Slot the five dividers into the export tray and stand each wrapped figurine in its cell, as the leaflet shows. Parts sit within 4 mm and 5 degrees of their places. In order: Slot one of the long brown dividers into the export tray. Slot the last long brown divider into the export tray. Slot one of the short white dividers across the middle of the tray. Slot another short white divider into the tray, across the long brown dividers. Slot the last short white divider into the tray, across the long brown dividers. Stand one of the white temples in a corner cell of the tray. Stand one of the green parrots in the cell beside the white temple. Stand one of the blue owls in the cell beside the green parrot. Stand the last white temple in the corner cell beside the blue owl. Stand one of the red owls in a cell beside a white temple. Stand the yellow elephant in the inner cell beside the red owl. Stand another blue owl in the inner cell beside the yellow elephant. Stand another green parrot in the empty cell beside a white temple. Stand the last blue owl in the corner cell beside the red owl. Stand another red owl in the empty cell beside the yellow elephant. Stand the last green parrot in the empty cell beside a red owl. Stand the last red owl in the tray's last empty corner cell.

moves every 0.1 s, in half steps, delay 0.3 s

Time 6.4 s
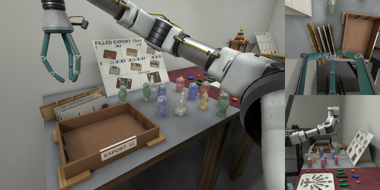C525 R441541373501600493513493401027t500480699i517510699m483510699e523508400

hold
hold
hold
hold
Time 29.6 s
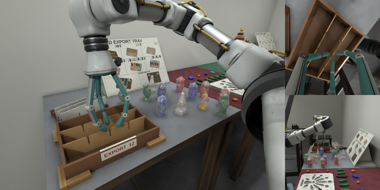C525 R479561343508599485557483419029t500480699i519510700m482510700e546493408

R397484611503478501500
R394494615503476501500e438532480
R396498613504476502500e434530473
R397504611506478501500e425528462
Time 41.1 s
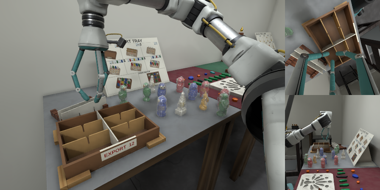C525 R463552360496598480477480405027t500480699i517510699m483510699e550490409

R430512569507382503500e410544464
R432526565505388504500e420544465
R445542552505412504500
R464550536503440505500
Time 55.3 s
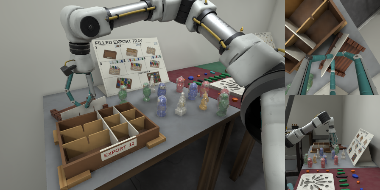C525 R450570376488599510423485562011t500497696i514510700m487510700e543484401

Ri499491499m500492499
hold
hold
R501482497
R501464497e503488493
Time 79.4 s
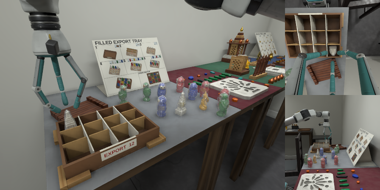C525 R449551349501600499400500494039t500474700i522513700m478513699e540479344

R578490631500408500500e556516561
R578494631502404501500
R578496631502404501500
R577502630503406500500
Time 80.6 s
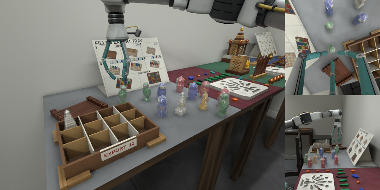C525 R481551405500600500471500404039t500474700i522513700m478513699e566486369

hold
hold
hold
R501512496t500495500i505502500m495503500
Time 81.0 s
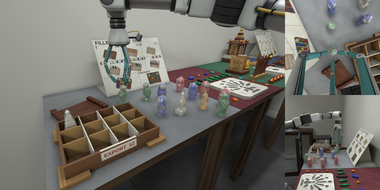C525 R481553405500600500471500404039t500474700i522513700m478513699e567487370

R503530497500498500500t500493500i507503500m494504500
R503550497m495503500
R503560497500496500500e505528509
R503554497
R503540497
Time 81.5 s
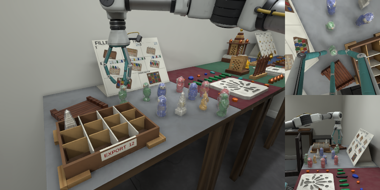C525 R481555405500600500472500404048t500469700i526515700m474515700e567488370

R500522497
hold
hold
hold
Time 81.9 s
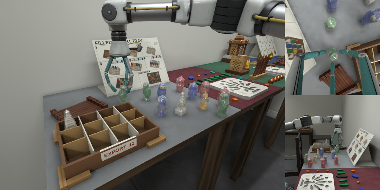C525 R481565405500600500473500404053t500467700i529516700m472516700e568493372

Rt500504500i497498500m502498500
Rt500506500i495497500m504497500
Rt500506500i495497500m504497500
Rt500506500i495497500m504498500
Rt500506500i495497500m504498500
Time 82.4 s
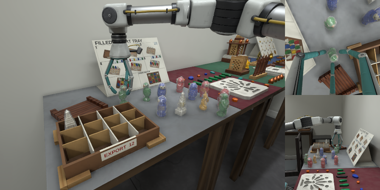C525 R481566405500600500473500404052t500468700i528516700m472516700e568493372

Rt500506500i494497500m504498500
Rt500500499i499500499m504498500
Rt500504499i495497498m503498499
Rt500508497i490493496m508495497
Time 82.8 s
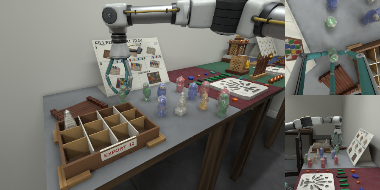C525 R481566405500600500473500404038t500476700i522513700m478513699e568493372

Rt500510498i488492497m510495497
R501496496m510495497
R501484496i489493497
R499466494
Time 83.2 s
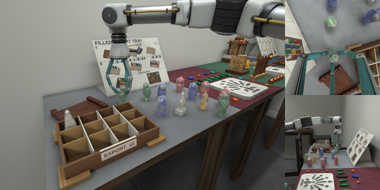C525 R481566405500600500473500404035t500478699i521513700m479512699e568493372

R496432486500502500500
R490406471500504500500
R479396441500506500500i488492496m511494497e480452474
R466404412500508500500t500508497i486492495m512494496e473448467
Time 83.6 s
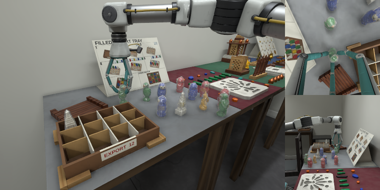C525 R481564405500600500473500404034t500478699i521513700m479512699e568492372

R454428385500508500500t500509497i485492495m514493496e468456466
R447452372500510500500t500510497i484492495m515493495e465468466
R445476365500510500500e463476467
R445490362498510499500
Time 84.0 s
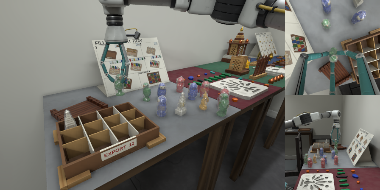C525 R477548395500600500470500405032t500480699i521512700m480512699e565482367

R447496366498510499500
R451502374498508499500
R461512396500506500500e462500471
R469526421e469504477
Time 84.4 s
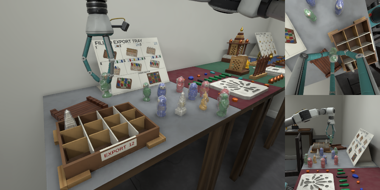C525 R468544374500600500464500407032t500480699i520512700m480511699e558478361

R482532452e484512492
R492528475e490516500
R498520490e495516503
Re496510502
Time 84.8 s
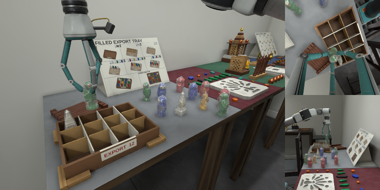C525 R462545358501600500461500408032t500480699i520512700m480511699e554478357

hold
hold
hold
R502510494503498503500t500509498i484492495m516494495
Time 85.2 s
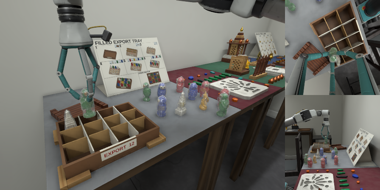C525 R461550356500600500461500408032t500480699i520512700m480511699e553479357

R504526493507494504500
R504546493512488507500
R502558494514486509500
R501558496511488506500e507518514
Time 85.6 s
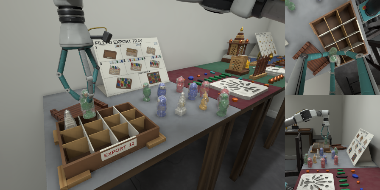C525 R461551355500600501462500408032t500480699i521512700m480512699e553479358

R501550496
R501536496
R501524496502500501500
R501512498i484493495
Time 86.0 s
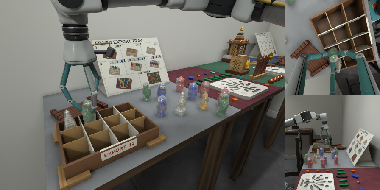C525 R461561355496600507468506405032t500480699i521512700m480512699e556482361

hold
hold
hold
Rt500504499i492497498m508497498
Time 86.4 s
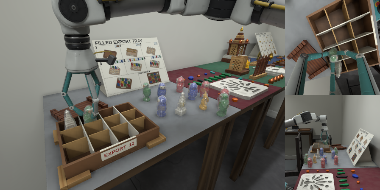C525 R461564355495600508469506405032t500480699i521512700m480512699e556483361

Rt500499500i499500500m500500501
R500498497i501500500m499500500
Rt500498500i501501500m499501500
R500496497t500498500i502501500m499501500
R500494497t500497500i502501500m498501500
Rt500491500i506503500m493504500
R500492497i504502500m494503500
R500480497m497501500
R500462497
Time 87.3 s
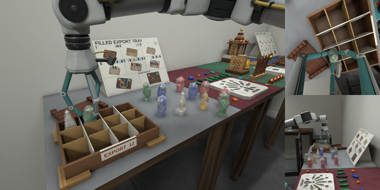C525 R461564355495600508468506405039t500477699i524514700m477514700e556483361

R503432500
R509408505500502500500e509462489
R533404529498510499500e528456500
R559418554498522499500
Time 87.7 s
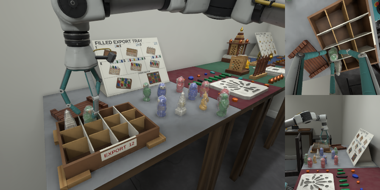C525 R461560355495600508468506405051t500469699i527516700m472516700e556481361

R586448578497542497500
R599472594497558497500e584486540
R607488600496572499500e587492543
R608494602496578499500e588494538
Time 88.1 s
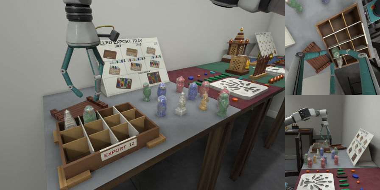C525 R467546361496600508461505408051t500469699i527516700m472516700e564474363

R611496601496582499500e587498535
R611498601496582499500e588496528
R609500600496582499500e583498524
R608498602494582501500e586502521
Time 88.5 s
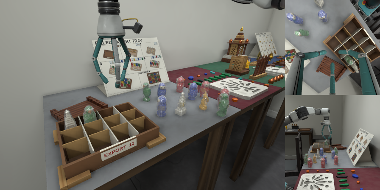C525 R483544376498600506432504427051t500469699i527516700m472516700e576473368

R609496600496582502500e582506520
R611498601496580502500e580512519
R606504597496572502500e574516517
R600512590497560500500e565520515
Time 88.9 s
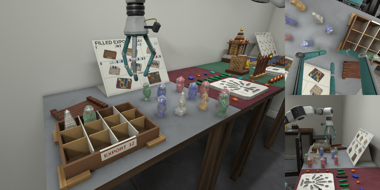C525 R501544393501600503406502466051t500469699i527516700m472516700e592472373

R578530572499542502500e553526515
R555544550500524500500e533528514
R530544527500512500500
R512534510
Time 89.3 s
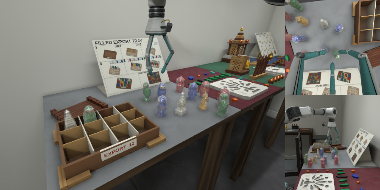C525 R521545412500600500401500511051t500469699i527516700m472516700e608474376

R504518501
R501508496
hold
hold
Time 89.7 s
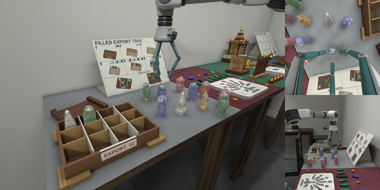C525 R526552417500600499402500519051t500469699i527516700m472516700e610477377

hold
R500498497
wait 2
R500512497t500499501i501501500
R501528498501498498500
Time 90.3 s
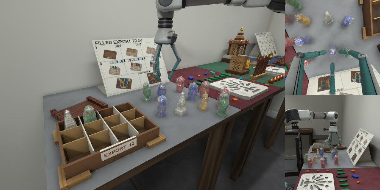C525 R527553417500600500402500519051t500469699i527516700m472516700e610478377

R501548498501496498500t500499500
R501558498
R501554496500496500500e500524510
R500540497e499516507
R500520497
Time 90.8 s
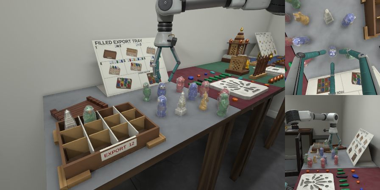C525 R527559417500600500402500518052t500468700i528517700m472516700e611481379

hold
hold
hold
hold
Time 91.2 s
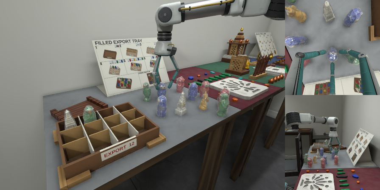C525 R527565417500600500401500517052t500467699i528517700m472516700e611483379

Rt500505500i495497500m505498500
hold
R500498497t500505500i495497500m504497500
Rt500505500i495497500m504497500
Rt500505500i495497500m504497500
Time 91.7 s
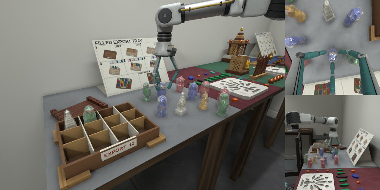C525 R527566417500600500401500517046t500470699i526515700m475515700e611483379

Rt500505500i495497500m504498500
Rt500501500i498499499m501499500
Rt500505499i493496498m507496498
Rt500509497i488493496m512493496
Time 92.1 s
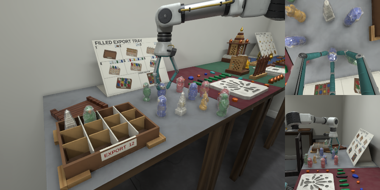C525 R527566417500600500401500517035t500476700i520512700m479512700e611483379

Rt500511496i485491495m515492495
R501490496
R500474497
R498446493
R490412487502496501500
R476386473502492501500e480456484
R459376456500486500500e461448478
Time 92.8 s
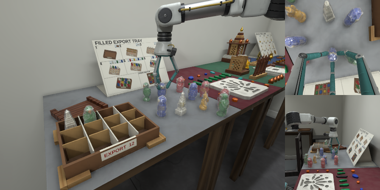C525 R527564417500600500401500517032t500478698i519512700m481511699e611482379

R440384435500482500500e449450477
R422404418501478498500e437458476
R414430409501478498500e432470478
R411452406500480500500e430476479
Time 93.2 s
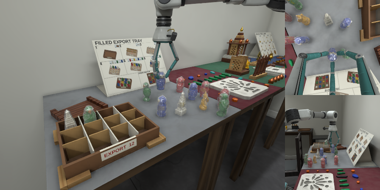C525 R524549414499600500401499513032t500478698i519512700m481511699e609476377

R421472417498482499500e436486481
R435484431500486500500e446488484
R451490447500488500500
R465494458
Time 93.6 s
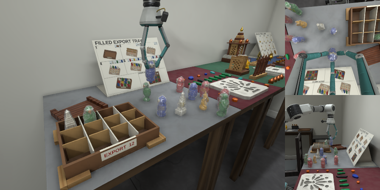C525 R508535398500600501400500499032t500478698i519512700m481511699e595468371

R462498458499492502500
R448500447499490502500
R429504426500484500500e436502481
R411510407500480500500e419502473
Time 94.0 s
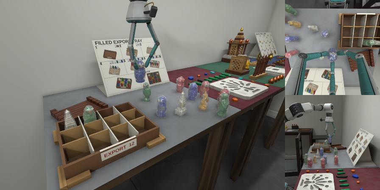C525 R501534391500600501400500493032t500478698i519512700m481511699e590467370

R405520399500480500500e410504468
R403534400500482500500
R419548416502486501500
R441560436
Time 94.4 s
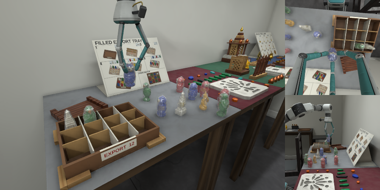C525 R490535380500600500401500486032t500478698i519512700m481511699e581467367

R465558461
R484546479499498502500
R495528491
R499516494
